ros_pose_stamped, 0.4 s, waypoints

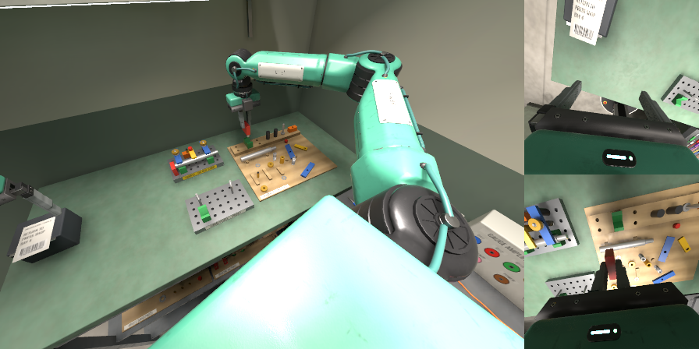R 627 -392 1053, 0 -1 -100, -21 -98 1, 16. L 566 238 1093, 0 0 -100, 0 -100 0, 110. Base. Head -40 48. Camera 116 -51 1439, 51 -43 -75, -64 -77 0
right_pose: {position: {x: 0.6268, y: -0.3924, z: 1.0531}, orientation: {x: 0.994, y: -0.106, z: 0.001, w: 0.006}}
right_gripper: {position: 0.0155}
left_pose: {position: {x: 0.5664, y: 0.2376, z: 1.0932}, orientation: {x: -1.000, y: 0.000, z: 0.001, w: 0.000}}
left_gripper: {position: 0.1100}
base: {forward: 0.0000, left: 0.0000, turn_left: 0.000}
head: {pan: -0.695, tilt: 0.843}

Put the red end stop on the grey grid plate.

right_pose: {position: {x: 0.5642, y: -0.2526, z: 1.0569}, orientation: {x: 0.994, y: -0.106, z: 0.000, w: 0.000}}
right_gripper: {position: 0.0000}
left_pose: {position: {x: 0.5662, y: 0.2377, z: 1.0932}, orientation: {x: -1.000, y: 0.000, z: 0.000, w: 0.000}}
base: {forward: -0.0001, left: 0.0001, turn_left: 0.000}
